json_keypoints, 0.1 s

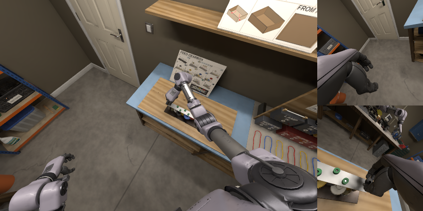R 527 -318 144, 7 4 -100, -26 96 2, 16, tips 15 29 124, 21 58 125, 5 61 125, -12 43 56, -28 40 51. L 441 390 207, 0 0 -100, -100 0 0, 44, tips 15 -18 124, 23 -76 126, 5 -76 125, -13 -76 122, -34 -77 109. Base. Head -29 62. Camera 216 -31 871, 41 -23 -88, -49 -87 0
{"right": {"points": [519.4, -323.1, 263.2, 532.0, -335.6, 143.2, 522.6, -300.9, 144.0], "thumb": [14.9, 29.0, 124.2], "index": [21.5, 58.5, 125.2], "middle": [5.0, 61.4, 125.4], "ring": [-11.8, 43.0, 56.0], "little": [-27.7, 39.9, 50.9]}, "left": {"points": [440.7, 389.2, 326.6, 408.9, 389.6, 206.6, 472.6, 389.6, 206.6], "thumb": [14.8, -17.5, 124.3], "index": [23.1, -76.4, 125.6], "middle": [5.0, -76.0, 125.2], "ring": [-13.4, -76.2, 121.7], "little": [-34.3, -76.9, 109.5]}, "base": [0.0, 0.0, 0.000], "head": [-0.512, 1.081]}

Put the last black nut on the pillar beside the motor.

{"right": {"points": [519.4, -323.1, 262.2, 529.9, -328.5, 142.3, 524.4, -308.1, 142.7], "thumb": [16.1, 45.9, 119.2], "index": [21.0, 52.4, 123.0], "middle": [5.0, 51.1, 121.0], "ring": [-11.6, 42.6, 56.0], "little": [-27.5, 40.0, 50.9]}, "left": {"points": [440.6, 389.1, 326.4, 408.6, 389.4, 206.4, 472.6, 389.4, 206.4], "thumb": [14.4, -16.9, 124.1], "index": [23.5, -76.4, 125.7], "ring": [-13.6, -76.0, 121.7], "little": [-34.7, -76.6, 109.5]}, "head": [-0.510, 1.079]}
